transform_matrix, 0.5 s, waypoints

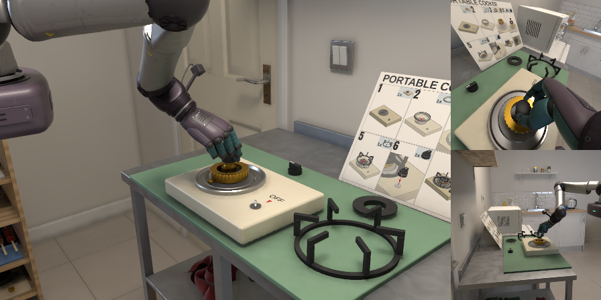R 515 -4 984, 41 14 -90, 34 -94 0, 19, tips 16 23 124, 15 70 125, 6 44 68, -10 41 60, -21 40 54. Base. Camera 81 -839 1337, 43 84 -34, 88 -47 -5
matrix: 0.847 0.341 0.407 0.515 0.310 -0.940 0.144 -0.004 0.431 0.004 -0.902 0.984; gripper: 0.019; thumb: 0.016 0.023 0.124; index: 0.015 0.070 0.125; middle: 0.006 0.044 0.068; ring: -0.010 0.041 0.060; little: -0.021 0.040 0.054
base: 0.000 0.000 0.000

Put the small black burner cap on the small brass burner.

matrix: 0.848 0.341 0.405 0.514 0.307 -0.940 0.150 -0.002 0.432 -0.003 -0.902 0.982; gripper: 0.004; thumb: 0.016 0.026 0.123; index: 0.015 0.066 0.125; ring: -0.010 0.041 0.059; little: -0.021 0.041 0.054
